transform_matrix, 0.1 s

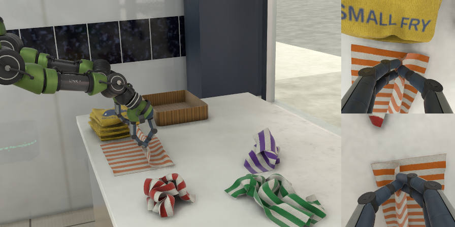R 659 -117 96, 11 0 -99, -99 8 -11, 0, tips 0 1 143, 12 4 143, -12 9 147. L 656 158 95, 10 7 -99, 99 9 11, 0, tips 0 7 145, 12 -4 146, -12 -5 147. Base. Camera 340 -1486 644, 28 91 -30, 95 -30 -5
right matrix: -0.079 -0.991 0.110 0.659 -0.997 0.080 0.001 -0.117 -0.010 -0.109 -0.994 0.096; gripper: 0.000; thumb: 0.000 0.001 0.143; index: 0.012 0.004 0.143; middle: -0.012 0.009 0.147
left matrix: -0.095 0.990 0.104 0.656 0.994 0.088 0.072 0.158 0.062 0.110 -0.992 0.095; gripper: 0.000; thumb: 0.000 0.007 0.145; index: 0.012 -0.004 0.146; middle: -0.012 -0.005 0.147
base: 0.000 0.000 0.000

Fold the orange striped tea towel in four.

right matrix: -0.079 -0.993 0.090 0.639 -0.997 0.080 0.003 -0.115 -0.011 -0.089 -0.996 0.076; gripper: 0.001; thumb: 0.000 0.019 0.131; index: 0.012 -0.005 0.139; middle: -0.012 -0.012 0.137
left matrix: -0.094 0.992 0.086 0.636 0.993 0.087 0.083 0.160 0.075 0.093 -0.993 0.075; thumb: 0.000 -0.016 0.131; index: 0.012 0.014 0.136; middle: -0.012 0.014 0.137
